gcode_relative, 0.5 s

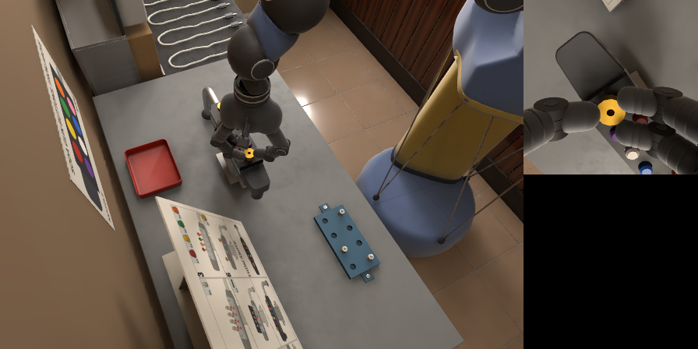R 610 -655 160, 0 0 -100, 12 -99 0, 12, tips 0 -20 159, 15 14 161, -15 15 161. Base. Camera 992 -527 769, -49 -12 -86, -34 94 6

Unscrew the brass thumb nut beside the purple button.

G91 G1 X-0.1 Y-1.1 Z0.1 A0.1 B0.1 C-32.8 S24.0
M100 (thumb) 0.0 -9.8 2.7
M100 (index) 0.0 14.0 4.0
M100 (middle) 0.0 14.1 3.2
